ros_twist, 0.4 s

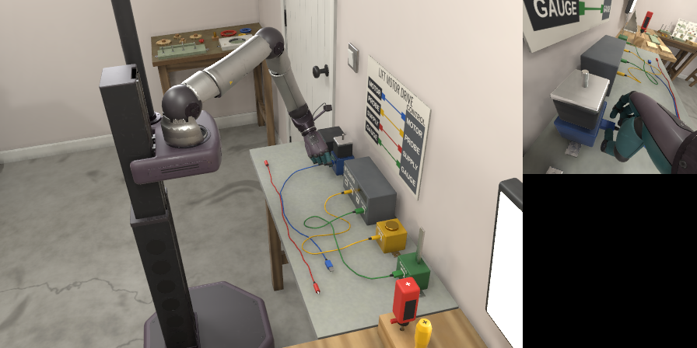R 563 165 41, 39 -4 -92, -7 -100 1, 11, tips 15 29 106, 17 65 108, 6 45 67, -10 42 58, -22 41 52. Base. Camera 83 -1287 1044, 12 82 -56, 98 -19 -7

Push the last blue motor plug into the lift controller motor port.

twist: {linear: {x: -0.073, y: -0.179, z: 0.061}, angular: {x: 0.01, y: -0.03, z: -0.62}}
gripper: {position: 0.014}
thumb: {thumb_x: 0.002, thumb_y: -0.004, thumb_z: -0.001}
index: {index_x: 0.001, index_y: 0.007, index_z: 0.000}
middle: {middle_x: 0.000, middle_y: -0.002, middle_z: 0.012}
ring: {ring_x: 0.000, ring_y: -0.004, ring_z: 0.007}
little: {little_x: -0.002, little_y: -0.001, little_z: 0.006}
cmd_vel: {linear: {x: -0.001, y: 0.000}, angular: {z: 0.001}}
